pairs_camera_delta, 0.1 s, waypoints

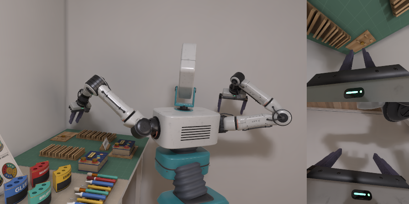R 490 56 1434, 7 72 69, -97 -11 21, 128. L -536 129 1514, -48 71 52, -67 8 -73, 36. Base. Camera 561, 6 -98 -17

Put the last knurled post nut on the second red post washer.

R: position x=+0 y=+0 z=+1 rotation rx=-0.3 ry=+0.1 rz=-0.3 | L: position x=-24 y=-3 z=+12 rotation rx=+1.2 ry=-8.2 rz=-0.5 | base forward=+0 left=+0 turn_left=+0.0
